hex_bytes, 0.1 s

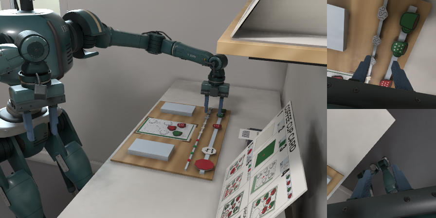R -281 368 695, -1 100 0, -78 -1 -63, 45. L 225 536 1250, -1 100 -1, 96 1 -27, 46. Base. Camera 588, 1 39 92, 100 -3 0

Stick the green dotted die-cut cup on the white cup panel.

80080080080080080097285685E82A81580A81D95F800800800
